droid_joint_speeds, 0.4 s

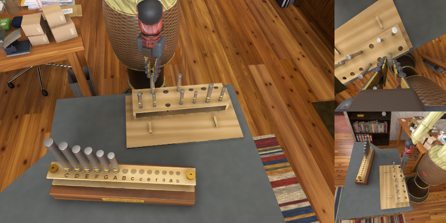R joints 24 3 43 111 0 23 27, 400 -160 165, 0 0 -100, -77 -64 0, 18. Torso joints 310. Camera 1012 -478 860, -49 32 -81, 52 85 2

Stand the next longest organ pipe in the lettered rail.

[0.00, -0.08, -0.05, 0.04, 0.00, 0.09, 0.00, 1.00, 0.000]
